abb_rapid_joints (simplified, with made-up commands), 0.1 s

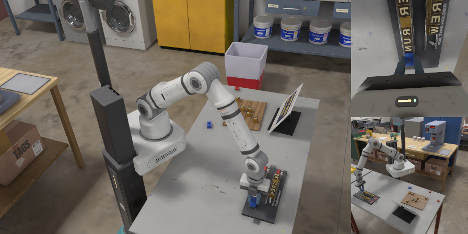R joints 79 46 100 -1 34 73, 163 -546 47, 0 -1 -100, 48 -88 0, 22. Torso joints 598. Base. Camera -589 -1168 1244, 44 66 -61, 79 -60 -9
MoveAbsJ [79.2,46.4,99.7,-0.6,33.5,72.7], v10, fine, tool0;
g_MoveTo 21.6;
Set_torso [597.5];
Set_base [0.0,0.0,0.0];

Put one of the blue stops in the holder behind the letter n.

MoveAbsJ [79.3,46.6,99.9,-0.6,33.1,72.6], v30, fine, tool0;
g_MoveTo 11.4;
